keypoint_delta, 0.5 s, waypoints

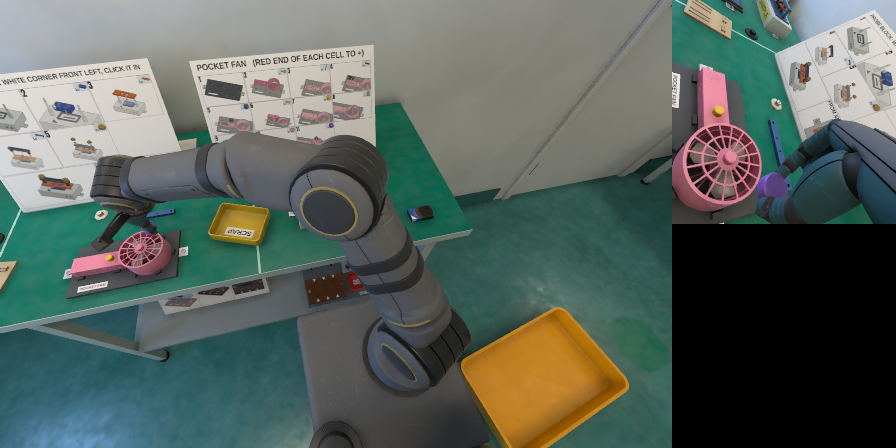R -383 489 304, 2 100 0, -82 1 57, 11, tips 13 23 105, 12 56 105, 6 37 54. Base. Camera 601, 0 84 54, 100 0 0

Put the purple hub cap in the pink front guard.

R457527481489499509506499495t501508498i501492498m500500500
